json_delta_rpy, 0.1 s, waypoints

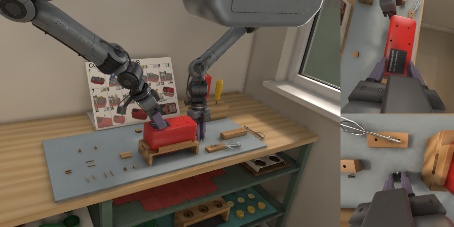R 284 -105 28, -18 -5 -98, -25 97 0, 22. L 228 120 164, 2 -50 -87, -100 -5 0, 60. Base. Camera -599 491 642, 80 -41 -44, -42 -91 7

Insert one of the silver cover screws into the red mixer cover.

{"right": {"position": {"x": 0.0, "y": -0.2, "z": 13.6}}, "left": {"position": {"x": 0.0, "y": 0.1, "z": -1.8}, "rotation": {"roll": 0.2, "pitch": 0.0, "yaw": -0.5}}, "base": {"forward": 0.2, "left": 0.1, "turn_left": 0.0}}
